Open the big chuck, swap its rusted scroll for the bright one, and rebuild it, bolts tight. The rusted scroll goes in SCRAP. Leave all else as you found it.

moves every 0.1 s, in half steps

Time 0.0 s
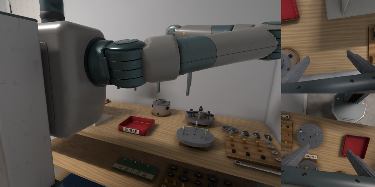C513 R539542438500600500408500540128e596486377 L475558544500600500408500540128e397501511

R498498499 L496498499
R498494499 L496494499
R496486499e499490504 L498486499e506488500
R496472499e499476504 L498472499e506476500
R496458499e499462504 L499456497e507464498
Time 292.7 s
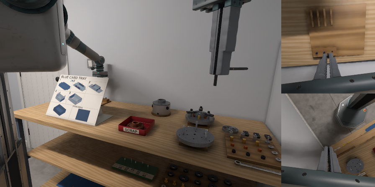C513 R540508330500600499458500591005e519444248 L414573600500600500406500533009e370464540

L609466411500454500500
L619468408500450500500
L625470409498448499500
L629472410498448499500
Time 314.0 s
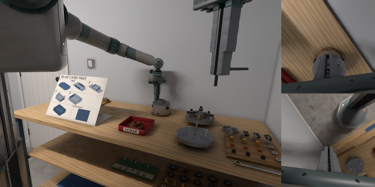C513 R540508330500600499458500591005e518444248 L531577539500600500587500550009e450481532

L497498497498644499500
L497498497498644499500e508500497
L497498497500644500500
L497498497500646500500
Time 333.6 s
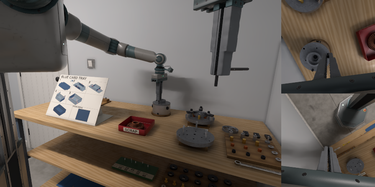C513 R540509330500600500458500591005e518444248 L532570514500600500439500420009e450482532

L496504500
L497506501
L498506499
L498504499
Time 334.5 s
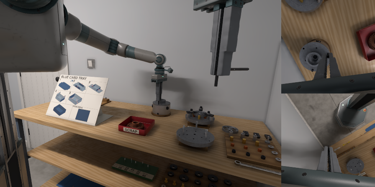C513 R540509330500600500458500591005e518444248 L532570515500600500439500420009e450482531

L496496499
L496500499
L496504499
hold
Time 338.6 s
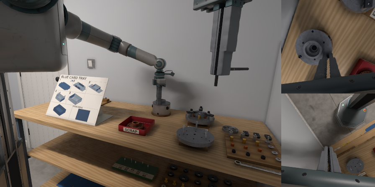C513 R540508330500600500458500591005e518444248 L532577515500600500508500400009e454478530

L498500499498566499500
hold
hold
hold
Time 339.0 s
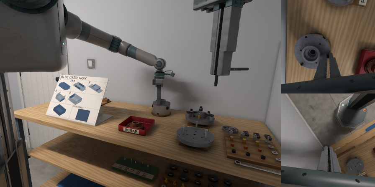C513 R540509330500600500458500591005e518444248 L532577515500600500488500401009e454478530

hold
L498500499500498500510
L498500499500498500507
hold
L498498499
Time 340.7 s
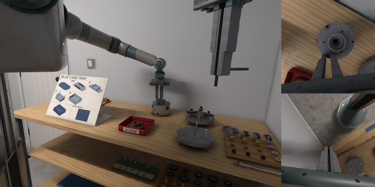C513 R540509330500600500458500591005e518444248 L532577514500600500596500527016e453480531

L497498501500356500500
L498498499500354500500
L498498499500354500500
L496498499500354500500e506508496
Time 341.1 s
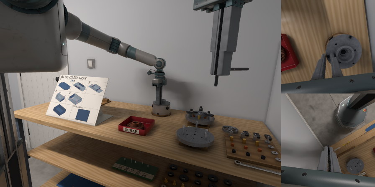C513 R540509330500600500458500591005e518444248 L532577514500600500543500590016e453481531

L498498499500356500500
L496498500500356500500
L497500501500356500500e501510496
L497500501500354500500
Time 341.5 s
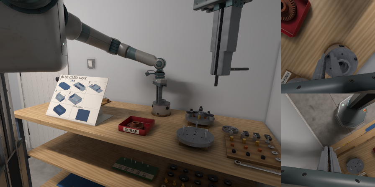C513 R540509330500600500458500591005e518444248 L532577514500600500461500592016e452482530

L498498499500354500500
L498498499500354500500e501508496
L496498499500356500500
L498498499500356500500
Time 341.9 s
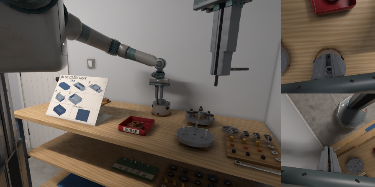C513 R540509330500600500458500591005e518444248 L532577514500600501405500530016e452483530

L498498499500356500500e501508496
L497498501500354500500
L498498499501354498500
L498498499501360498500e490544492
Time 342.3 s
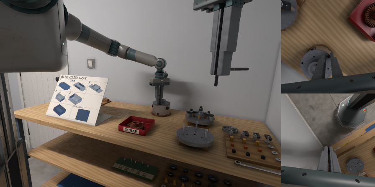C513 R540509330500600500458500591005e518444248 L532577514499600500409500458016e452485530

L496498499500398500500e491548490
L496500500500444500484
hold
hold
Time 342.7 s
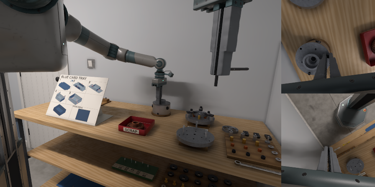C513 R540509330500600500458500591005e518444248 L532577514500600500446500416009e450490529

L498498499
L498498499500506500500
L498498499500542500500
L498498499500588500500
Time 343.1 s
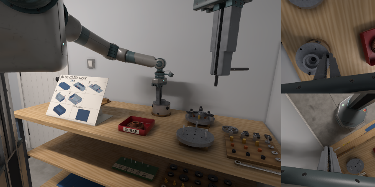C513 R540509330500600500458500591005e518444248 L532577514500600500441500419009e450490529

L498498499500624500500
L498498499500640500500e506488500
L498498499498644499500
L498498499498646499500
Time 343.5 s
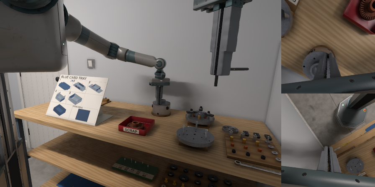C513 R540509330500600500458500591005e518444248 L532577514500600500402500483009e450489530

L498498499500646500500e509488499
L498498499500646500500
L498498499500644500500
L498498499500644500500e507490498
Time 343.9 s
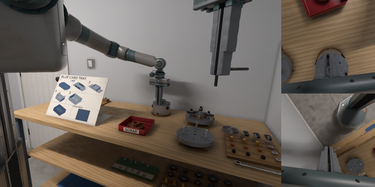C513 R540509330500600500458500591005e518444248 L532577514500600500422500563009e451487530

L498498499500644500500
L498498499500646500500
L498498499500646500500e507490498
L498498499498646499500
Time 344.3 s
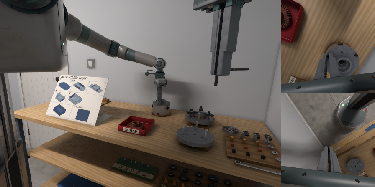C513 R540508330500600500458500591005e518444248 L532577514500600500486500599009e451485530

L498498499498644499500
L498498499500644500500e507490498
L498498499501644498500
L498498499501646498500
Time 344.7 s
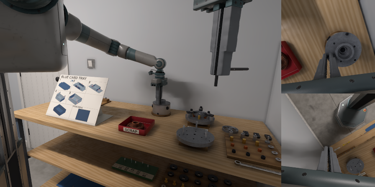C513 R540509330500600499458500591005e518444248 L532577515500600500573500569009e452483530

L498498499500646500500
L498498499500646500500e512492496
L498498499500644500500
L498498499498644499500
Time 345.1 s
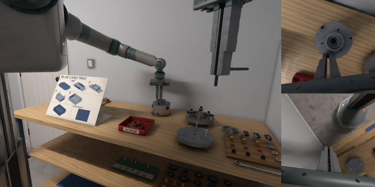C513 R540508330500600500458500591005e518444248 L532577515500600500600500490009e452482530

L498498499498644499500e510492497
L498498499498646499500
L498498499501646498500
L498498499501646498500
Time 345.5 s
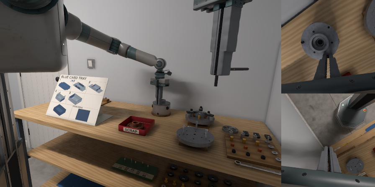C513 R540509330500600500458500591005e518444248 L532577515499600500567500425009e453481530

L498498499500644500500e508494497
L498498499500614500500
L498498499500570500500
hold
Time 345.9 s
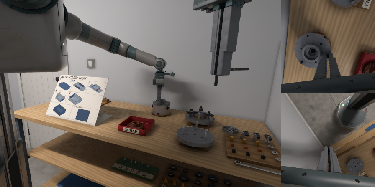C513 R540508330500600500458500591005e518444248 L532577515500600500492500400009e453480530

hold
hold
hold
L498498499500500500510
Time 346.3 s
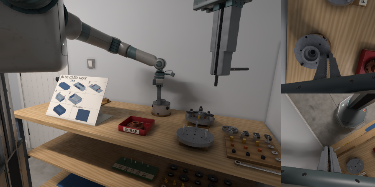C513 R540509330500600500458500591005e518444248 L532577515500600500489500401009e453480530

L498498499500500500507
hold
hold
L498498499500488500500
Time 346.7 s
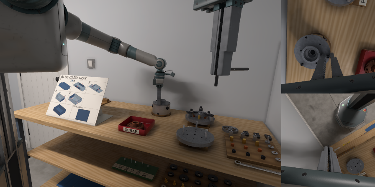C513 R540509330500600500458500591005e518444248 L532577514500600500489500401016e453480530

L498498499500448500500
L498498499500402500500
L496498500500370500500e501506498
L496498500500358500500
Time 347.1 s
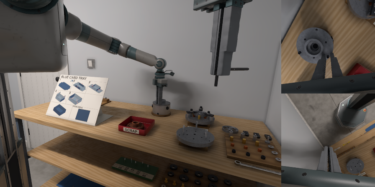C513 R540509330500600500458500591005e518444248 L532577514500600500543500410016e453481530

L496498500500356500500
L498498499500356500500e503504497
L498498499500356500500
L498498499500354500500
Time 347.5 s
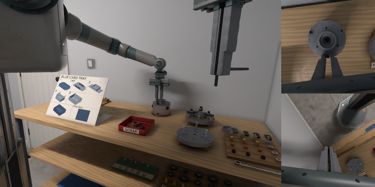C513 R540508330500600500458500591005e518444248 L532577514500600500596500472016e453481530

L498498499500354500500
L497498501500354500500
L497498501502356501500e501508496
L497498501500356500500
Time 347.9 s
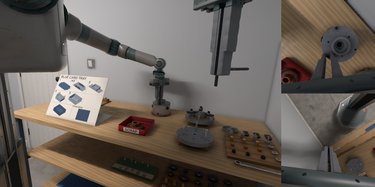C513 R540508330500600500458500591005e518444248 L532577514500600500584500554016e452483530

L498498499500356500500
L498498499500354500500e506506496
L498498499500354500500
L498498499500354500500
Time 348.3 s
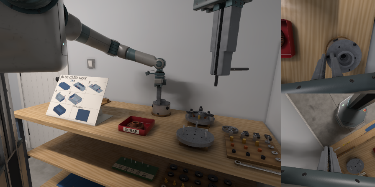C513 R540509330500600500458500591005e518444248 L532577514500600500514500599016e451484530

L498498499500356500500
L496498500500356500500e504512495
L496498500500356500500
L497498501500354500500
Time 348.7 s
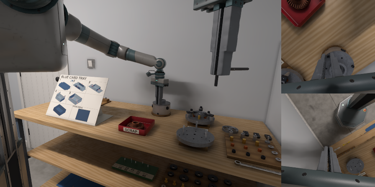C513 R540508330500600500458500591005e518444248 L532577514500600500435500576016e451486530

L498498499500354500500e504512495
L498498499500354500500
L496498499500356500500
L498498499500356500500e502512494
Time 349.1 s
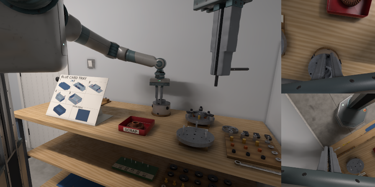C513 R540509330500600500458500591005e518444248 L532577514500600500400500501016e451488530

L498498499500356500500
L498498499500354500500
L497500501500358500500e500512496
L497500501501392498500
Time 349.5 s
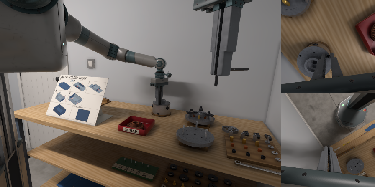C513 R540509330500600500458500591005e518444248 L532577514499600500432499426016e450490529

L498498499501440498484
hold
L498498499
hold
L498498499500502500500
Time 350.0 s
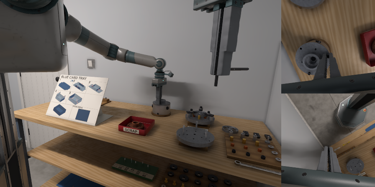C513 R540509330500600500458500591005e518444248 L532577514500600500446500416009e450491529

L498498499500538500500
L498498499500584500500
L498498499500622500500e509490499
L498498499500640500500
